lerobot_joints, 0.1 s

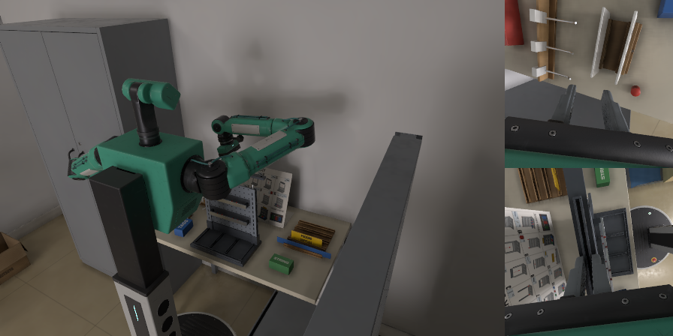R joints 101 28 -94 123 100 -101 5, 421 -105 424, 0 -26 -97, -100 1 0, 10. L joints 10 64 -44 121 34 -64 -38, 447 349 115, 35 -1 -94, -94 2 -35, 36. Torso joints 801. Base. Camera -706 -856 1149, 76 44 -48, 49 -87 -4
{"right_j1.pos": 101.0, "right_j2.pos": 28.2, "right_j3.pos": -93.6, "right_j4.pos": 123.2, "right_j5.pos": 100.1, "right_j6.pos": -100.9, "right_j7.pos": 4.8, "right_grip.pos": 9, "left_j1.pos": 10.0, "left_j2.pos": 64.3, "left_j3.pos": -44.3, "left_j4.pos": 120.7, "left_j5.pos": 34.1, "left_j6.pos": -64.4, "left_j7.pos": -38.3, "left_grip.pos": 33, "t1.pos": 801.0, "forward.pos": 0.0, "left.pos": 0.0, "turn_left.pos": 0.0}

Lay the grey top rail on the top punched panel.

{"right_j1.pos": 100.2, "right_j2.pos": 25.0, "right_j3.pos": -93.5, "right_j4.pos": 122.3, "right_j5.pos": 99.8, "right_j6.pos": -100.1, "right_j7.pos": 6.7, "right_grip.pos": 0, "left_j1.pos": 10.0, "left_j2.pos": 64.3, "left_j3.pos": -44.3, "left_j4.pos": 120.7, "left_j5.pos": 34.1, "left_j6.pos": -64.4, "left_j7.pos": -38.2, "left_grip.pos": 33, "t1.pos": 801.0, "forward.pos": 0.0, "left.pos": 0.0, "turn_left.pos": 0.0}
